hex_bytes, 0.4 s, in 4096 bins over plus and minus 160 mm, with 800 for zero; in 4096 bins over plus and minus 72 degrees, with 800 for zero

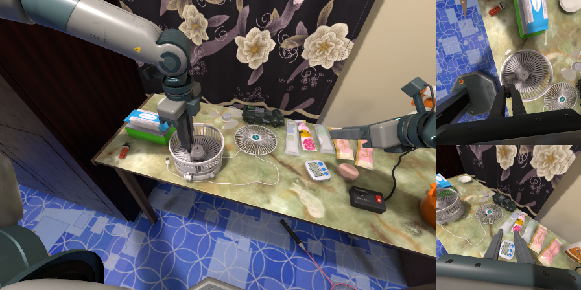R 345 400 402, -21 71 67, 95 0 30, 30. L -89 436 400, 0 100 0, 39 0 92, 14. Base. Head 17 48. Camera 614, 0 75 66, 100 0 0

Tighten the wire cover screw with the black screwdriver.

800800800800800800C398357C9840801801749FF7800800800800800
